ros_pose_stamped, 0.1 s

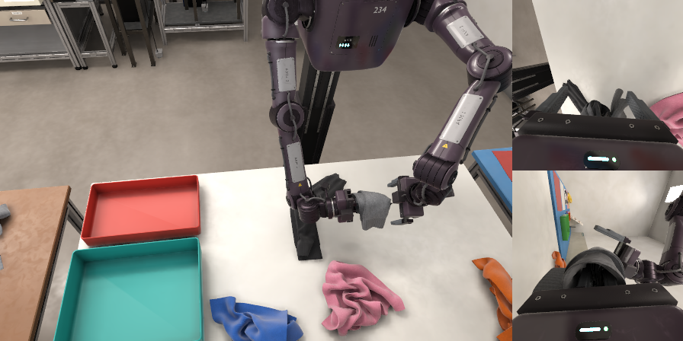R 486 40 997, 11 97 22, -17 -20 96, 15. L 491 100 990, -37 -2 -93, 92 -13 -37, 110. Base. Camera 985 -427 1873, -60 10 -79, 13 99 3
right_pose: {position: {x: 0.4860, y: 0.0403, z: 0.9969}, orientation: {x: -0.012, y: 0.625, z: 0.774, w: 0.102}}
right_gripper: {position: 0.0153}
left_pose: {position: {x: 0.4913, y: 0.1000, z: 0.9903}, orientation: {x: -0.737, y: -0.648, z: 0.149, w: 0.120}}
left_gripper: {position: 0.1100}
base: {forward: 0.0000, left: 0.0000, turn_left: 0.000}

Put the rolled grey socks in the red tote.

right_pose: {position: {x: 0.4858, y: 0.0405, z: 0.9971}, orientation: {x: -0.012, y: 0.626, z: 0.773, w: 0.102}}
left_pose: {position: {x: 0.4916, y: 0.1005, z: 0.9898}, orientation: {x: -0.741, y: -0.658, z: 0.093, w: 0.092}}
